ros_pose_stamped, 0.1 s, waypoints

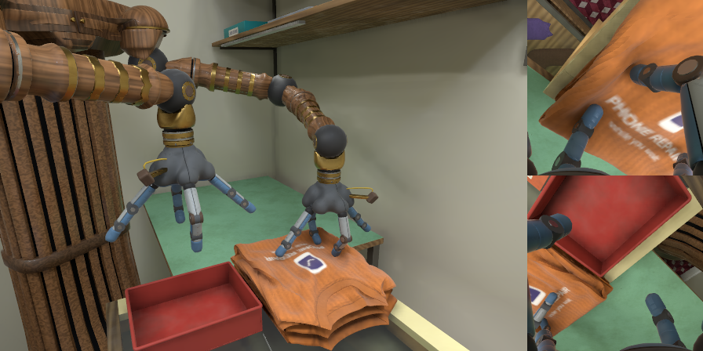R 505 -92 1078, 0 0 -100, -82 58 0, 129, tips 0 -75 179, 146 0 158, 0 74 179, -146 0 157. L 710 212 944, 0 0 -100, 84 -55 0, 54, tips 0 37 178, 143 0 160, -1 -37 179, -145 0 158. Base. Camera 969 -572 1377, -48 83 -28, 87 49 -3
right_pose: {position: {x: 0.5052, y: -0.0918, z: 1.0782}, orientation: {x: -0.459, y: 0.889, z: -0.001, w: 0.000}}
right_gripper: {position: 0.1293}
right_thumb: {thumb_x: 0.0000, thumb_y: -0.0750, thumb_z: 0.1792}
right_index: {index_x: 0.1456, index_y: 0.0000, index_z: 0.1578}
right_middle: {middle_x: 0.0002, middle_y: 0.0739, middle_z: 0.1793}
right_ring: {ring_x: -0.1463, ring_y: -0.0001, ring_z: 0.1573}
left_pose: {position: {x: 0.7101, y: 0.2117, z: 0.9442}, orientation: {x: 0.880, y: 0.476, z: -0.002, w: 0.000}}
left_gripper: {position: 0.0543}
left_thumb: {thumb_x: 0.0000, thumb_y: 0.0367, thumb_z: 0.1785}
left_index: {index_x: 0.1431, index_y: -0.0001, index_z: 0.1601}
left_middle: {middle_x: -0.0013, middle_y: -0.0372, middle_z: 0.1787}
left_ring: {ring_x: -0.1452, ring_y: -0.0001, ring_z: 0.1584}
base: {forward: 0.0000, left: 0.0000, turn_left: 0.000}

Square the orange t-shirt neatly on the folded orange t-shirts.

right_pose: {position: {x: 0.5053, y: -0.0922, z: 1.0781}, orientation: {x: -0.459, y: 0.889, z: -0.001, w: 0.000}}
right_gripper: {position: 0.1298}
right_thumb: {thumb_x: 0.0000, thumb_y: -0.0752, thumb_z: 0.1792}
right_index: {index_x: 0.1456, index_y: 0.0000, index_z: 0.1577}
right_middle: {middle_x: 0.0002, middle_y: 0.0743, middle_z: 0.1793}
right_ring: {ring_x: -0.1463, ring_y: -0.0001, ring_z: 0.1575}
left_pose: {position: {x: 0.7125, y: 0.2157, z: 0.9419}, orientation: {x: 0.879, y: 0.477, z: -0.001, w: -0.001}}
left_gripper: {position: 0.0569}
left_thumb: {thumb_x: 0.0000, thumb_y: 0.0384, thumb_z: 0.1789}
left_index: {index_x: 0.1474, index_y: -0.0001, index_z: 0.1559}
left_middle: {middle_x: 0.0017, middle_y: -0.0383, middle_z: 0.1796}
left_ring: {ring_x: -0.1462, ring_y: -0.0002, ring_z: 0.1577}
base: {forward: 0.0000, left: 0.0002, turn_left: 0.000}
